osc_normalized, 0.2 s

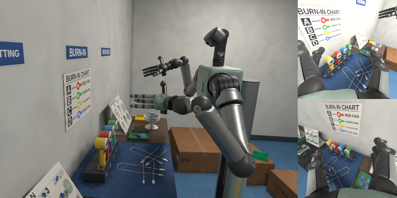R 448 -311 559, 81 49 -33, 51 -86 -1, 126, tips 0 -75 145, 23 74 147, 0 74 147, -23 74 147. L 431 218 489, 61 -78 -12, -79 -61 -4, 121, tips 0 71 145, 23 -102 130, 0 -68 147, -23 -102 130. Base. Camera 403 1210 724, 3 -97 -23, -100 -4 5

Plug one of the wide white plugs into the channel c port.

[0.000, 0.000, 0.000, 0.000, 0.000, 0.000, -1.00, 0.000, 0.000, 0.000, 0.000, 0.000, 0.000, 0.000, 0.000, 0.000, 0.000, 0.000, 0.000, 0.083, -0.025, -0.146, 0.159, -0.051, 0.056, -0.63, 0.000, -0.039, 0.002, 0.000, 0.000, 0.000, 0.000, 0.041, 0.002, 0.000, 0.000, 0.000, 0.000, 0.000, 0.000]
